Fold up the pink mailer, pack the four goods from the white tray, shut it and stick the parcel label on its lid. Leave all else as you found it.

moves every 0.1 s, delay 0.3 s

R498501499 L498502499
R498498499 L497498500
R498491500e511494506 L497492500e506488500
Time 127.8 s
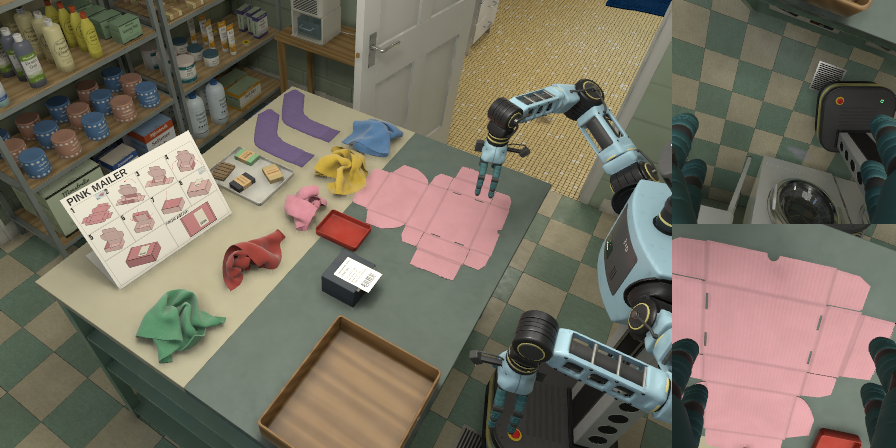C546 R612749535500600500473500404112t519434631i519566631m481566631r481434631e674706570 L588747369500600500526500597112t519566631i519434631m481434631r481566631e655704339

R498482499e511485506 L497482500e506479500
R498474500e511477506 L497474499e506471500
R498470499e511474506 L497470499e506468501
R498471499e511475506 L497471499e506469500
R498474499e511476506 L497474500e506471500
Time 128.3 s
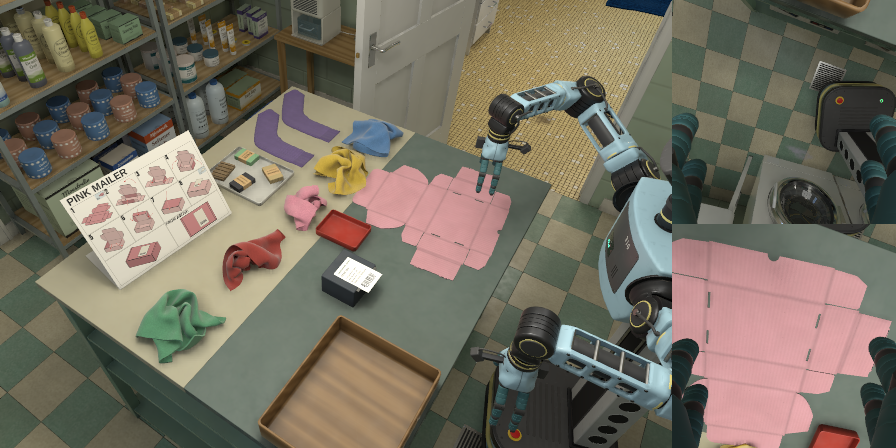C546 R612744535500600500473500404112t519434631i519566631m481566631r481434631e674701570 L588742369500600500526500597112t519566631i519434631m481434631r481566631e655700339

R498481500e511479507 L497481500e506474498
hold
hold
R498500499
hold
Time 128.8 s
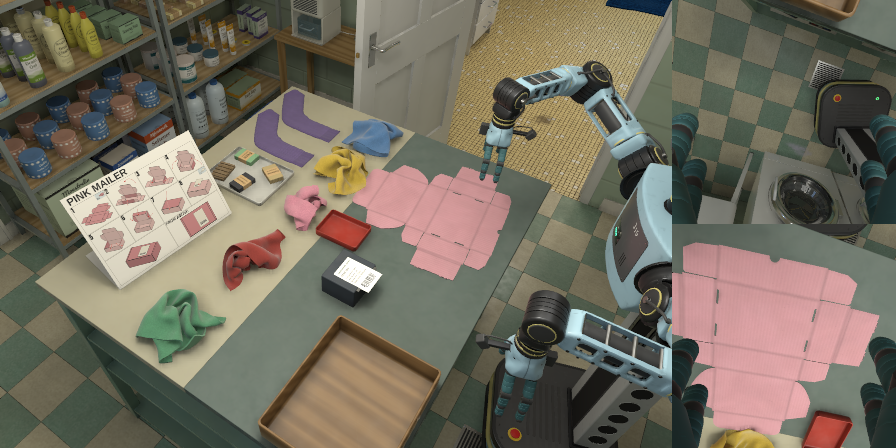C546 R612733535500600500473500404112t519434631i519566631m481566631r481434631e674691570 L588731369500600500526500597112t519566631i519434631m481434631r481566631e654689339

hold
hold
B500499498
B502492489
B504480472
B506467454
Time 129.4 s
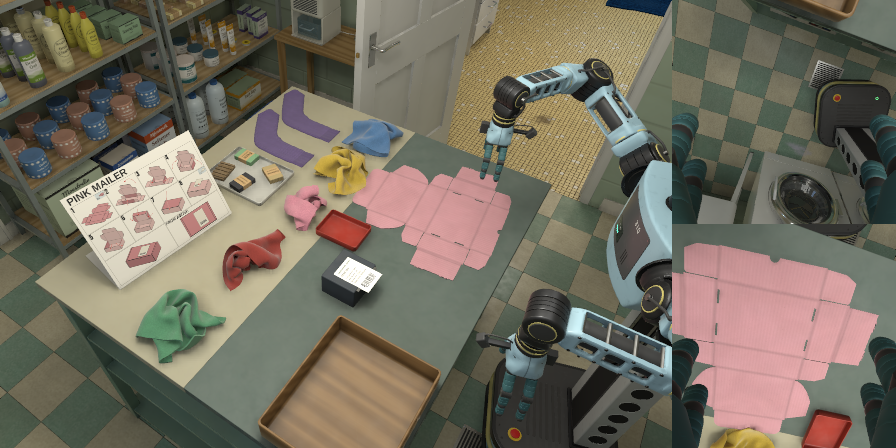C546 R612733535500600500473500404112t519434631i519566631m481566631r481434631e675690570 L588731369500600500526500597112t519566631i519434631m481434631r481566631e654689339

B507458441
B507453435
B507453436
B506459444
B506471459
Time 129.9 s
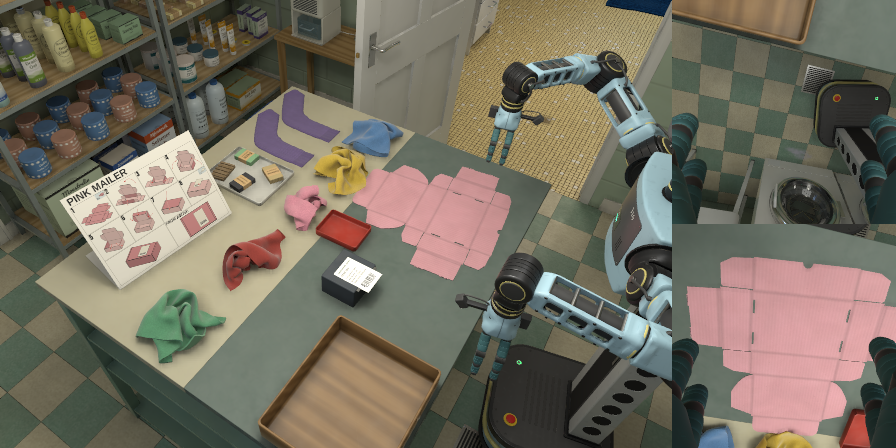C546 R626733562499600500460500408112t519434631i519566631m481566631r481434631e697691590 L579731401500600500540500592112t519566631i519434631m481434631r481566631e638688366

B504484476
hold
hold
L499502496
hold
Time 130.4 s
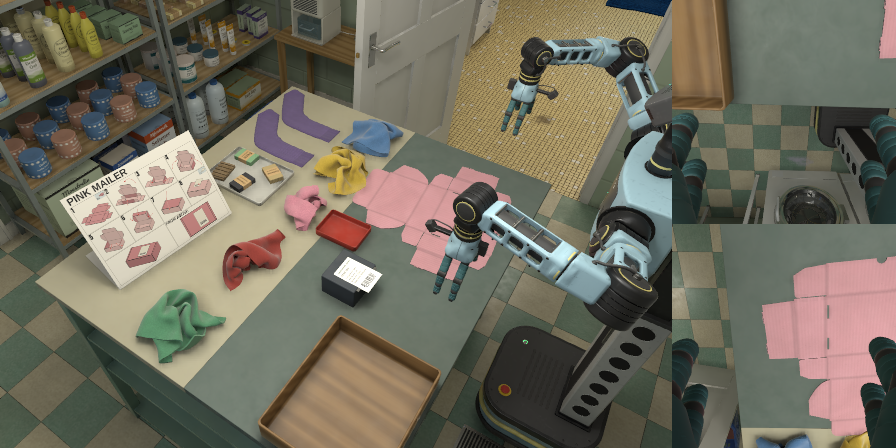C546 R645734589500600500446500416112t519434631i519566631m481566631r481434631e720691604 L573731437500600499553501585112t519566631i519434631m481434631r481566631e632688387

hold
hold
hold
hold
hold
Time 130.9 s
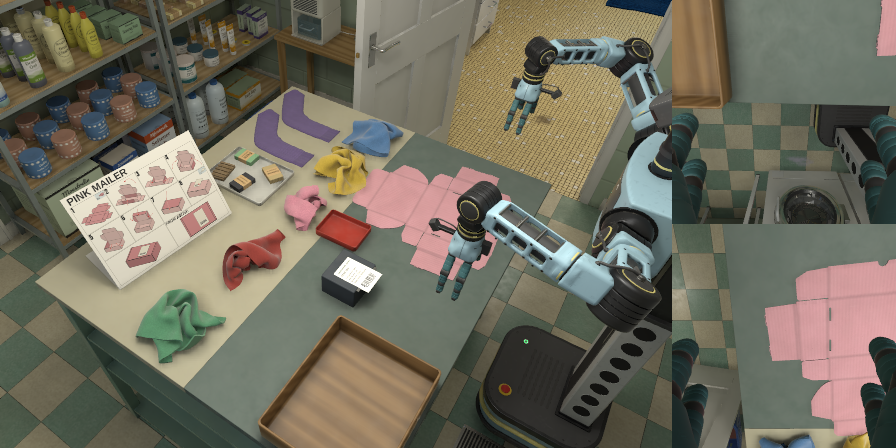C546 R645734588500600500446500416112t519434631i519566631m481566631r481434631e719691604 L573732436500600500553500585112t519566631i519434631m481434631r481566631e632688387

hold
hold
hold
R496506496t500506500i500494500m500494500r500506500 Lt500494500i500506500m500506500r500494500
R488513491t500512500i500488500m500488500r500512500 Lt500488500i500512500m500512500r500488500
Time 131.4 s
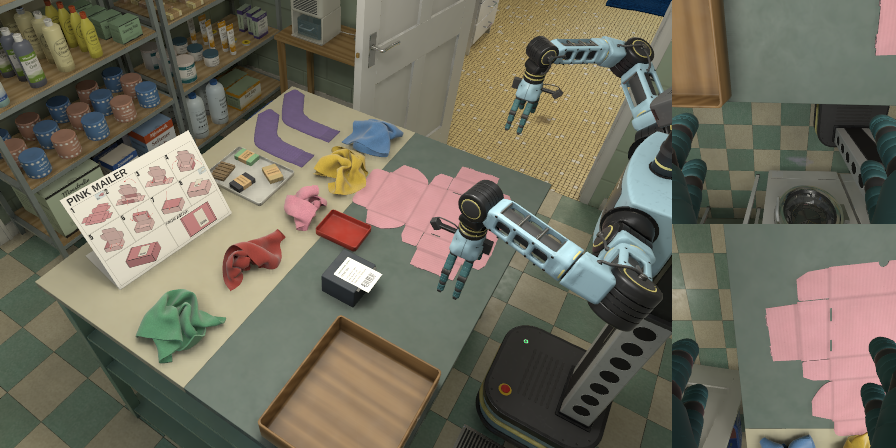C546 R645733588500600500446500416112t519434631i519566631m481566631r481434631e719691604 L574732436500600500553500585112t519566631i519434631m481434631r481566631e631688387

R480520487t500511500i500489500m500489500r500511500 Lt500488500i500512500m500512500r500488500
R475524484t500511500i500489500m500489500r500511500 Lt500489500i500511500m500511500r500489500
R473527483t500511500i500489500m500489500r500511500 Lt500489500i500511500m500511500r500489500
R472528482t500511500i500489500m500489500r500511500 Lt500489500i500511500m500511500r500489500
R472528482t500511500i500490500m500490500r500510500 Lt500489500i500511500m500511500r500489500
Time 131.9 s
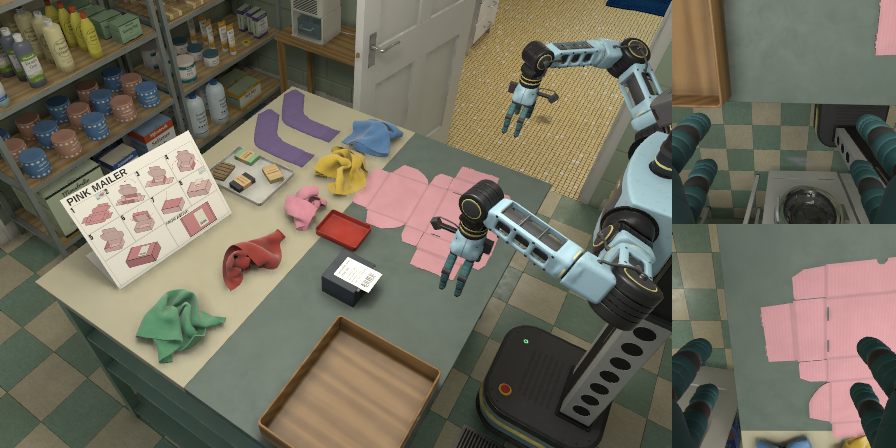C546 R641738586500600500446500416092t519446631i519555632m481555632r481445632e714691603 L574732436500600500553500585092t519554631i519445631m481445631r481555631e631688387

R472527482t500500499i500500499m500500499r500500499 Lt500489500i500511500m500511500r500489500
R472527482t500507499i500489499m500489499r500511499 Lt500489500i500511500m500511500r500489500
R472527482t500504500i500496500m500496500r500504500 Lt500488500i500511500m500511500r500489500
R472528482i500495500m500495500r500505500 Lt500495500i500512500m500512500r500488500
R473528482t500509500i500487499m500487499r500513499 Lt500495500i500505500m500505500r500495500
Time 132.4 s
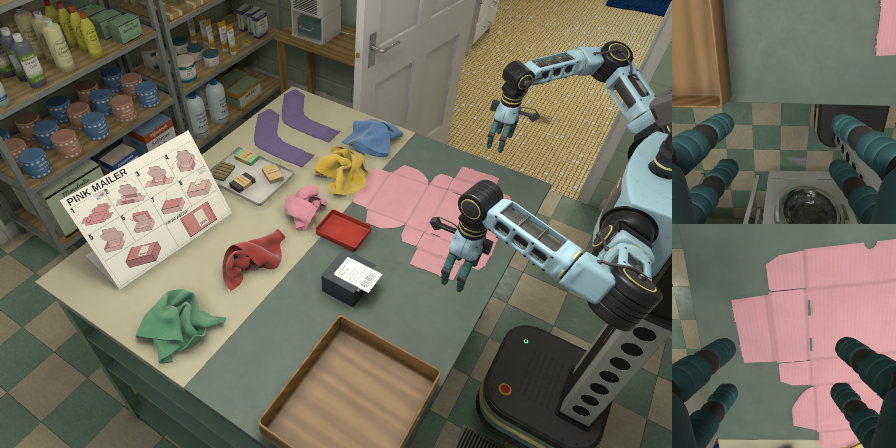C546 R628750578501600500446500416069t519458631i519543631m481543631r481457631e700694600 L574732436500600500553500585059t519536631i519461631m481461631r481539631e632688387

R473529482500499501500t500499500i500499500m500499500r500501500 Li500505500m500505500r500495500
R474529482t500498500 Lt500494498i500507498m500507498r500493498
R476531481 Lt500499499i500502499m500502499r500498499
R478532481 Li500501500m500501500r500499500
R481534481 Lt500501501
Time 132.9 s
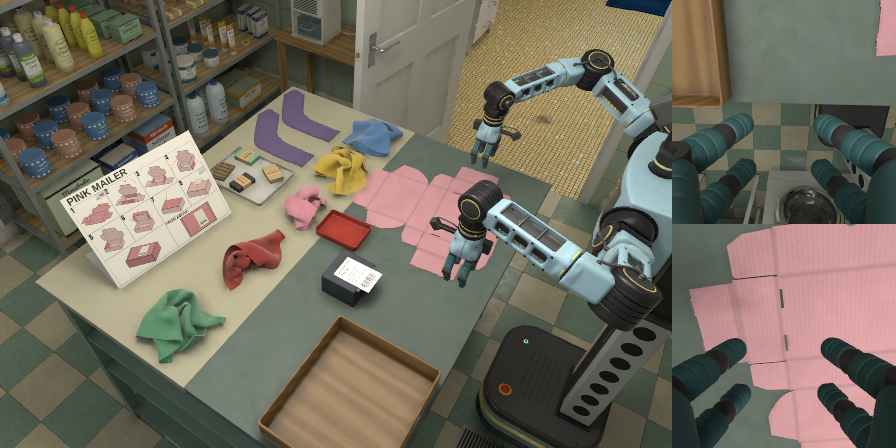C546 R616762570501600500447501415051t519465631i519533631m481533631r481467631e687698594 L574732436500600500553500585038t519526631i519473632m481473632r481527632e632688387

R483534482
R487531484
R491526487
R495520490
R497514492
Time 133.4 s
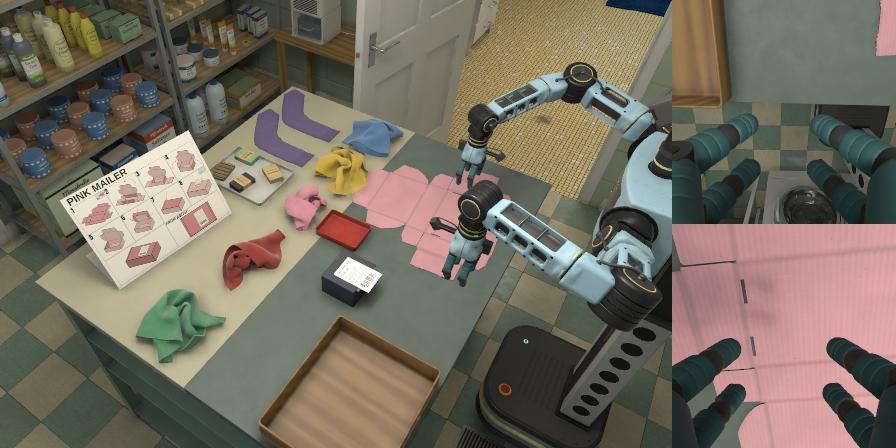C546 R607776562501600500447501415057t519463631i519537631m481537631r481463631e677705587 L574732436500600500553500585034t519525631i519475631m481475631r481525631e632688387

R499508496
R500503498
R501501500
hold
hold
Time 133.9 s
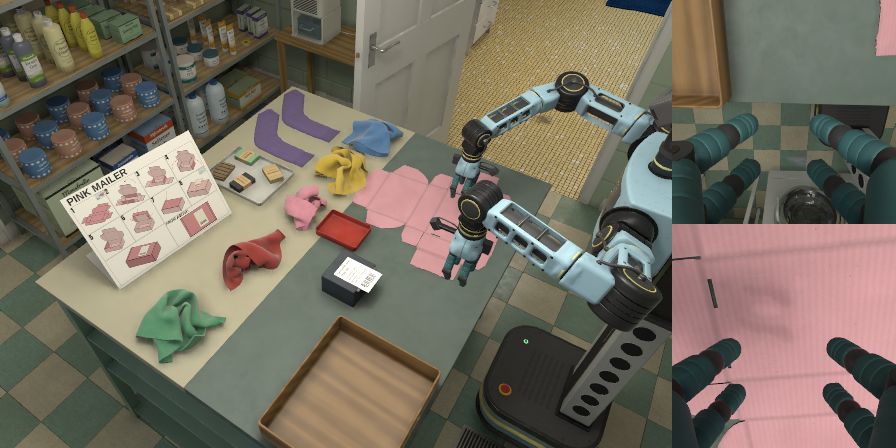C546 R605783559500600500447500415057t519463631i519537631m481537631r481463631e674709585 L574732436500600500553500585034t519525631i519475631m481475631r481525631e632688387

hold
hold
R502499500
R503499500 L503499500
L504498500
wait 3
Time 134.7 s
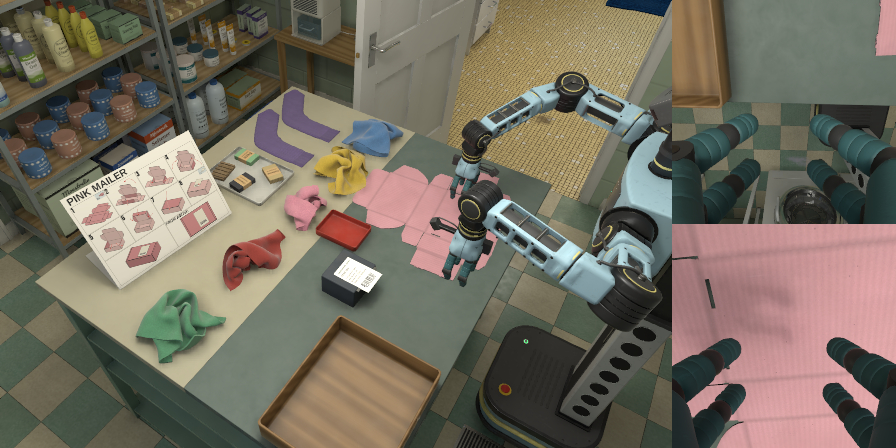C546 R605783559500600500447500415057t519463631i519537631m481537631r481463631e674708585 L574732436500600500553500585034t519525631i519475631m481475631r481525631e632688387

hold
L501501500
L501509500501497499500
L501524500502493498500e493519495
Re499497498 L501542504504489496500e488536491
R501499500 L503561513505487494500e481551492
L508575529506487492500e475563497
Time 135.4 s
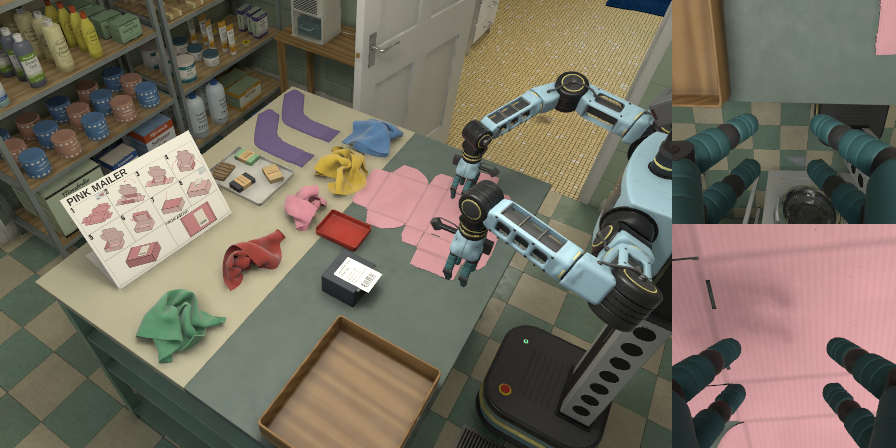C546 R605783559500600500447500415057t519463631i519537631m481537631r481463631e675708585 L574733436501600500552499586034t519525631i519475631m481475631r481525631e631690386

L516582550506488492500e467571507
L526580574506492493500e462576520
L536572592505497495500e460572534
L545558603504502499500e458562549
L552543604504505502500e460547557
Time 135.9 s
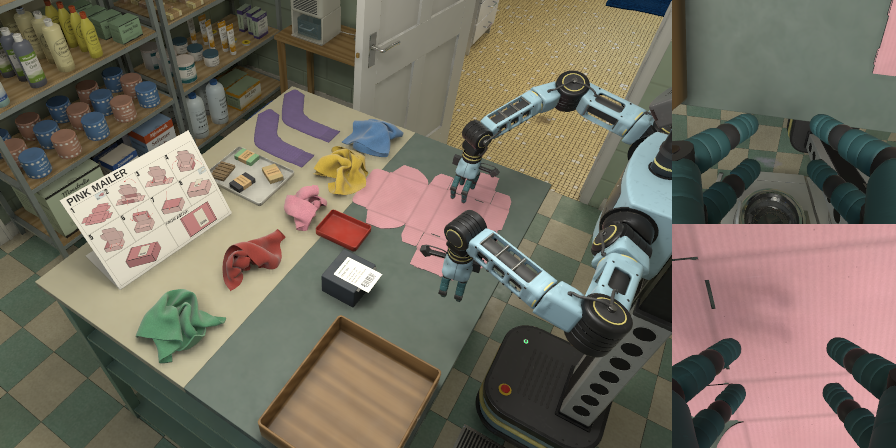C546 R605783558500600500447500415057t519463631i519537631m481537631r481463631e674708585 L576761446510599509535488593034t519525631i519475631m481475631r481525631e621715386

L555528594504507505500e466534557
L552517577504508506500e473522552
R502499500 L543509556504507505500e481513542
L530504535503505504500e489508528
L516501518e494502515
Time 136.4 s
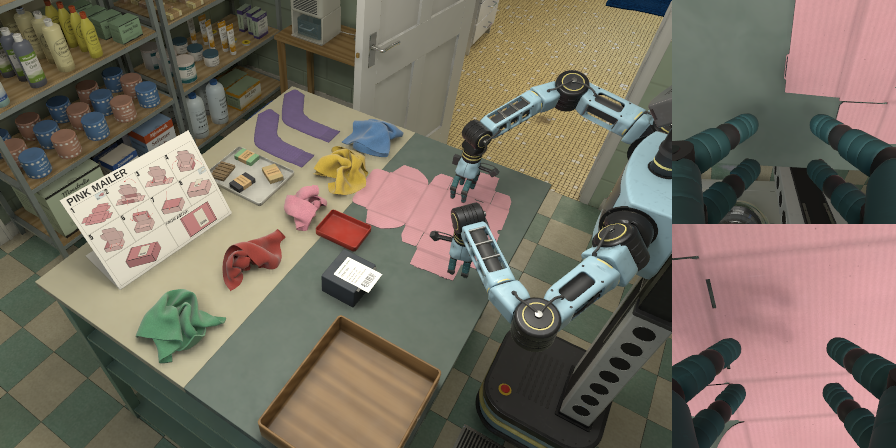C546 R605783559500600500447500415057t519463631i519537631m481537631r481463631e674707585 L595783487511599513538484591034t519525631i519475631m481475631r481525631e605736408

Le498501505
hold
hold
hold
hold
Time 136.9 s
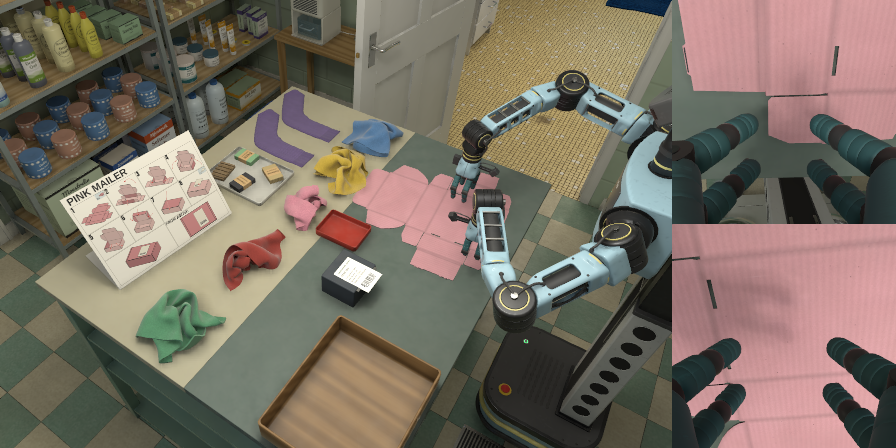C546 R605783559500600500447500415057t519463631i519537631m481537631r481463631e674707585 L604784499508599515544483588034t519525631i519475631m481475631r481525631e602737415

R504509500 L503507500
R506519501 L505516500
R508531501 L507526501500501500500
R509536502499501500500 L507530502
R510536502 L507530501
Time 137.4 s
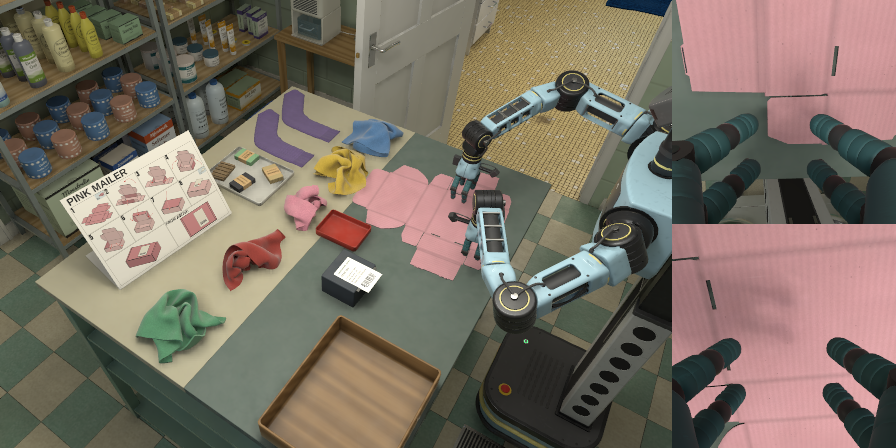C546 R606786559500600500447500415057t519463631i519537631m481537631r481463631e674708585 L604787499508599515544483588034t519525631i519475631m481475631r481525631e602738415

R509532501 L506527501
R506525501 L506522501
R504518500 L505517501
R502512500 L505512502
R502509500 L504507504
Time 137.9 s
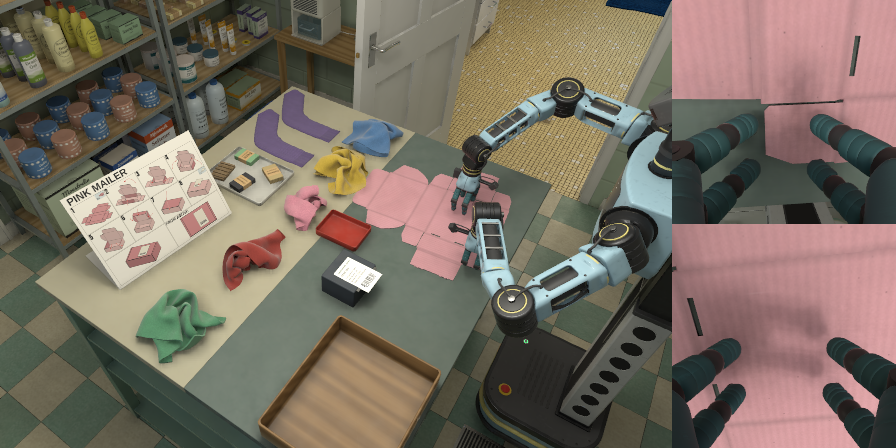C546 R609800559500600499446500416057t519463631i519537631m481537631r481463631e674715586 L607799500508599515545483588034t519525631i519475631m481475631r481525631e604742415

L505504506
L505503508
R501506500 L505502509
L505502509
L504500507
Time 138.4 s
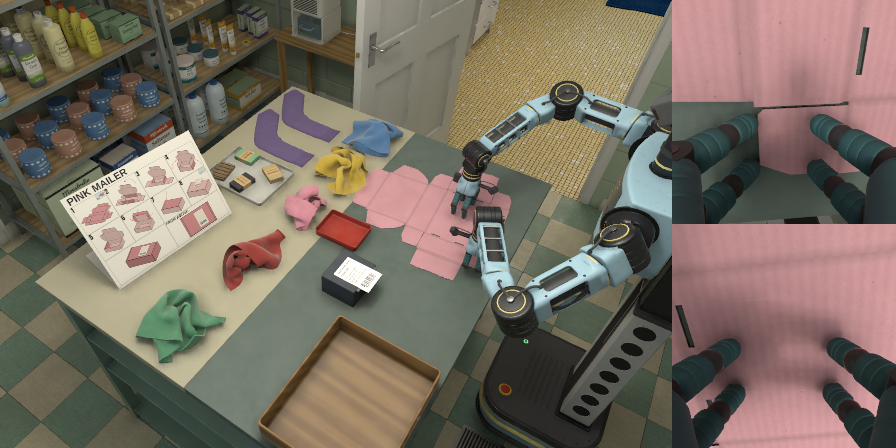C546 R609802559500600500446500416057t519463631i519537631m481537631r481463631e674716586 L608801501507599515545483588034t519525631i519475631m481474631r481525631e604744417

L502497504
L501495502
Ri500501500m500502500 L501492501i500503500m500503500
L501486502
L502481504i500503499m500504499
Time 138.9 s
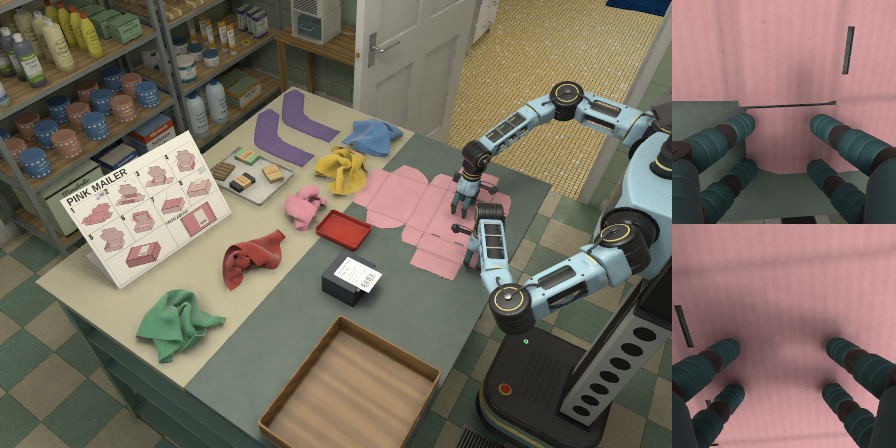C546 R609802559500600500446500416057t519463631i519536631m481536631r481463631e674717586 L609801503508599515545483588036t519525631i519473631m481473631r481525631e603745419

Ri500501501m500502501 L504477508i500504499
Ri500502501r500501501 L506475512m500504499
L509475517i500504499
L512476521m500505499
L514480527i500505499
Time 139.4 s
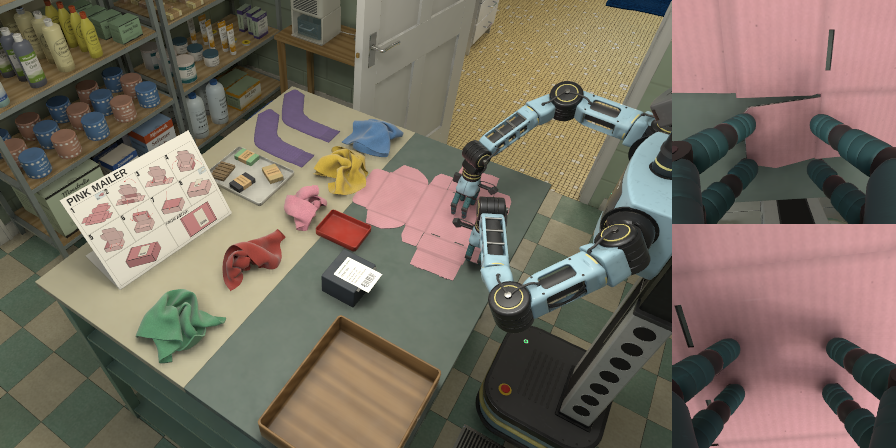C546 R609802559500600500446500416057t519463631i519536631m481536631r481463631e674717586 L610793504508599515545483588036t519525631i519473631m481473631r481525631e602743420

L516484530i500506499m500507499
Rm500503500 L518491534
L519499535i500506499m500507499
L518507534
Ri500502500 L516513530502500499500
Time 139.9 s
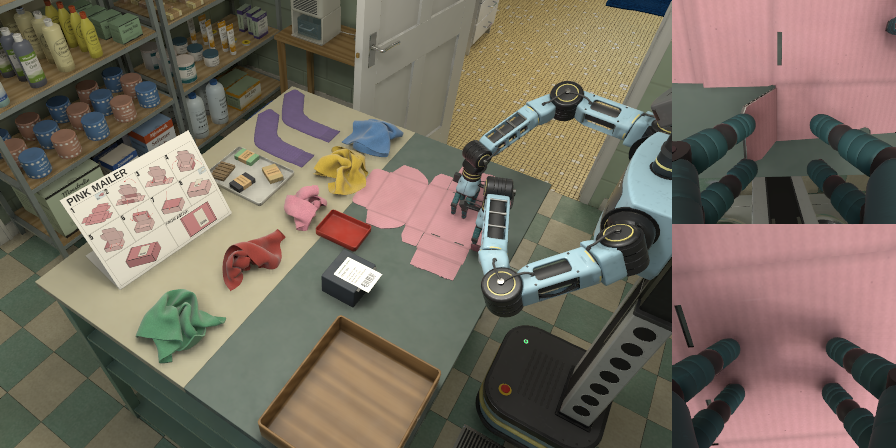C546 R609802559500600500446500416057t519463631i519536631m481536631r481463631e674717586 L615784514507599515545484588034t519525631i519475631m481475631r481525631e599743432

Ri500502500 L513517524504500498500i500497502m500498502
L510522518506500497500i500495502m500496502
L506527510508500496500i500494502m500494502
L503529504510500495500i500491502m500492502
L500526499510500495500i500488503m500489503
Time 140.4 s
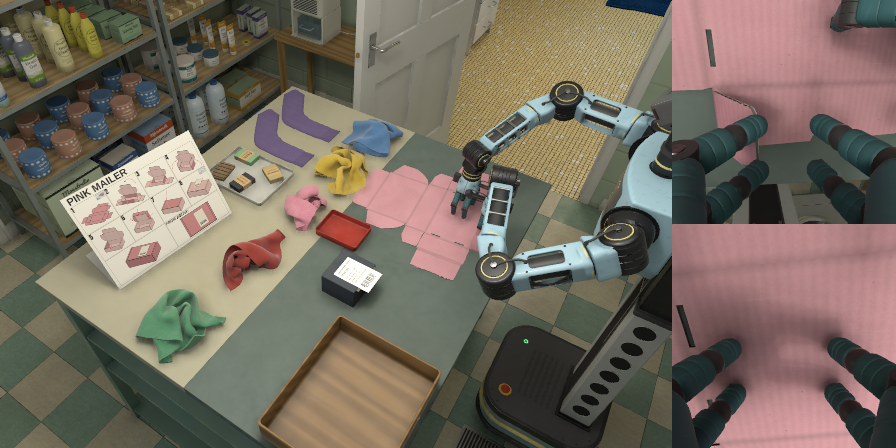C546 R609802560500600500446500416057t519464631i519537631m481538631r481464631e674716586 L621789527509598517545480587027t519525631i519482629m481482630r481525631e600747443

Rm500500501 L498519498510500495500i500493502m500491502
Rt500499500r500499500 Li500499500m500494501
Rt500499500 L499502498
Rm500500501 L494486489503500499500
Ri500501500 L488471478503500498500m500497500
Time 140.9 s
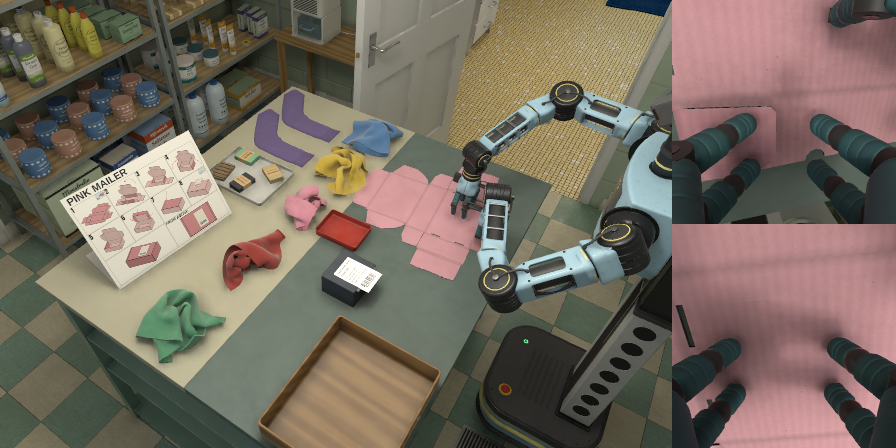C546 R609802559500600500446500416058t519463631i519537631m481538631r481463631e674716586 L622798528515594530543467584036t519525631i519473632m481474632r481525631e603751436

L483464467503500498500
Ri500499500m500501500 L481466463m500500499
Rm500501500 L484469469m500503499
Rm500501500 L489471479
R502506501500500500500t500500501 L495479490
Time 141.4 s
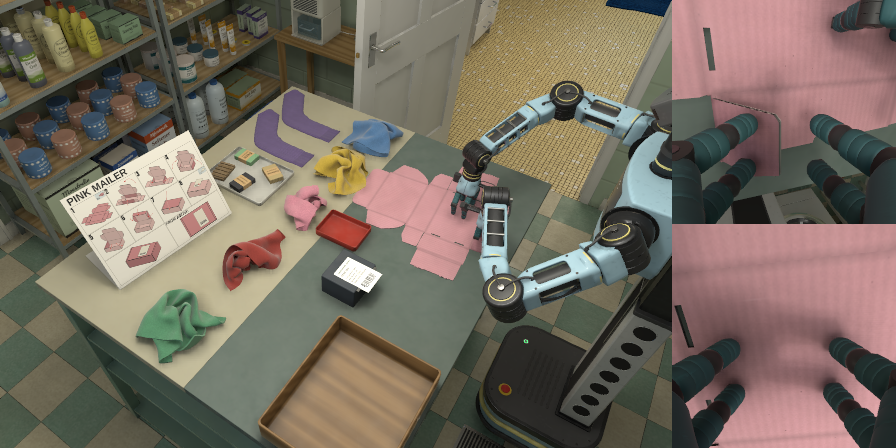C546 R609802559500600500446499416059t519463631i519538631m481537631r481463631e674716586 L617788518517593534542462582035t519525631i519474631m481471632r481525631e602746425

Ri500499500r500501501 L498488496
Lm500501500
Ri500498500
hold
Rm500500501
